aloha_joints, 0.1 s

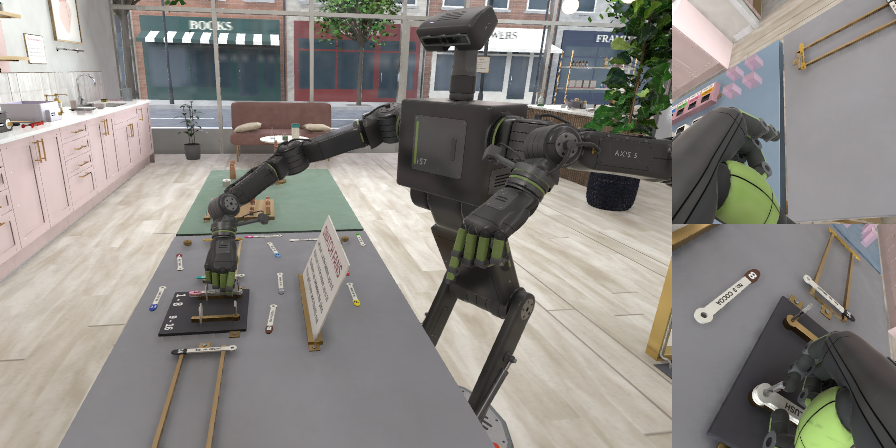R joints 64 40 -82 61 107 -46 -54, 583 -227 21, 1 0 -100, 51 86 0, 8, tips 18 30 107, 18 63 108, 6 43 74, -10 41 66, -21 39 60. L joints 97 89 -89 119 81 -62 23, 430 369 261, 0 0 -100, -98 19 0, 72, tips 15 12 123, 15 -105 124, 6 -44 81, -10 -40 75, -20 -39 78. Torso joints 458. Base. Camera 1030 744 561, -60 -74 -32, -78 62 2
[1.691, 1.546, -1.551, 2.082, 1.408, -1.082, 0.394, 0.75, 0.015, 0.012, 0.123, 0.015, -0.105, 0.124, 0.006, -0.044, 0.081, -0.010, -0.040, 0.075, -0.020, -0.039, 0.078, 1.118, 0.697, -1.424, 1.057, 1.871, -0.805, -0.946, 0.09, 0.018, 0.030, 0.107, 0.018, 0.063, 0.108, 0.006, 0.043, 0.074, -0.010, 0.041, 0.066, -0.021, 0.039, 0.060, 0.458, 0.000, 0.000, 0.000]

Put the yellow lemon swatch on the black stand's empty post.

[1.691, 1.546, -1.551, 2.082, 1.408, -1.082, 0.393, 0.74, 0.015, 0.012, 0.123, 0.015, -0.105, 0.124, 0.006, -0.043, 0.076, -0.010, -0.040, 0.067, -0.020, -0.038, 0.063, 1.118, 0.697, -1.424, 1.058, 1.871, -0.805, -0.946, 0.08, 0.018, 0.029, 0.107, 0.018, 0.063, 0.108, 0.006, 0.044, 0.074, -0.010, 0.041, 0.065, -0.021, 0.039, 0.059, 0.458, 0.000, 0.000, 0.000]
